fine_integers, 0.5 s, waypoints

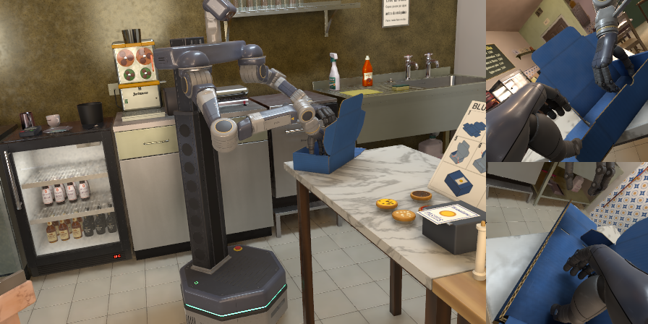R 484 -15 856, 0 0 -100, 12 99 0, 57, tips 15 11 124, 21 82 125, 4 82 125, -13 83 121, -27 85 109. L 431 185 925, 46 -30 -84, -70 46 -55, 47, tips 15 -16 124, 21 -78 125, 4 -78 125, -13 -79 122, -28 -80 110. Base. Camera 1130 -1536 1335, -53 80 -28, 85 53 -8
48365,-1473,85564,1939,31352,5,5666,1483,1070,12450,2131,8222,12506,425,8249,12520,-1257,8312,12133,-2747,8533,10922,43051,18480,92520,-13202,24340,-7253,4653,1515,-1605,12398,2086,-7752,12509,421,-7762,12518,-1285,-7892,12155,-2783,-7992,10960,0,0,0

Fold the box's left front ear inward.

48285,-1448,84007,1940,31350,5,5716,1506,1020,12450,2128,8243,12507,429,8267,12522,-1254,8332,12134,-2738,8499,10925,43321,18422,91376,-13204,24341,-7254,4673,1529,-1575,12401,2085,-7745,12509,418,-7786,12520,-1287,-7872,12153,-2781,-8016,10961,-3,1,0
